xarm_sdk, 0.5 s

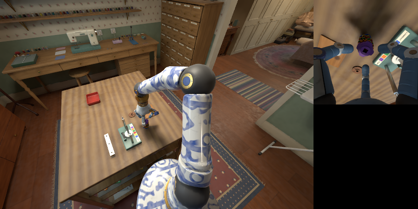R 493 71 93, 0 0 -100, -24 97 0, 56, tips 0 -36 137, 31 18 137, -31 17 137. Base. Camera 17 129 720, 67 -19 -72, -28 -96 0
arm.set_servo_cartesian([493.2, 71.5, 92.8, -180.0, -0.2, -166.2])
arm.set_gripper_position(333)
arm.move_thumb(0.0, -36.3, 137.5)
arm.move_index(31.1, 17.9, 137.3)
arm.move_middle(-30.9, 17.5, 137.4)
base.move(0.0, 0.0, 0.0)

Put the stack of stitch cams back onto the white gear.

arm.set_servo_cartesian([493.6, 71.3, 25.5, -179.9, -0.1, -166.6])
arm.set_gripper_position(334)
arm.move_thumb(0.0, -36.4, 137.5)
arm.move_index(31.3, 18.1, 137.4)
arm.move_middle(-30.1, 17.3, 137.0)
base.move(-0.1, 0.1, 0.0)
